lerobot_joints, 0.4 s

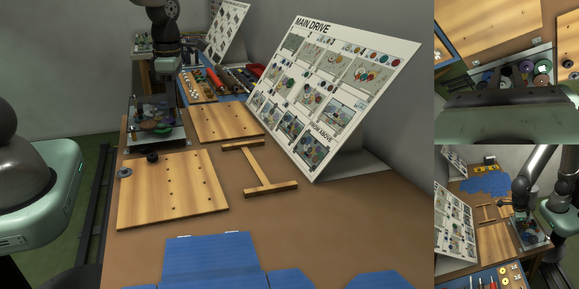R joints -10 10 14 121 -3 49 41, 406 155 83, 0 0 -100, -26 -97 0, 24. Torso joints 396. Base. Camera 363 -534 362, 19 83 -53, 97 -24 -2
{"j1.pos": -10.2, "j2.pos": 10.0, "j3.pos": 14.1, "j4.pos": 121.4, "j5.pos": -3.3, "j6.pos": 48.9, "j7.pos": 41.4, "grip.pos": 22, "t1.pos": 396.4, "forward.pos": 0.0, "left.pos": 0.0, "turn_left.pos": 0.0}

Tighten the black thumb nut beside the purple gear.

{"j1.pos": -15.9, "j2.pos": 9.9, "j3.pos": 7.8, "j4.pos": 121.4, "j5.pos": -1.8, "j6.pos": 48.9, "j7.pos": 91.1, "grip.pos": 19, "t1.pos": 396.4, "forward.pos": 0.0, "left.pos": 0.0, "turn_left.pos": 0.0}
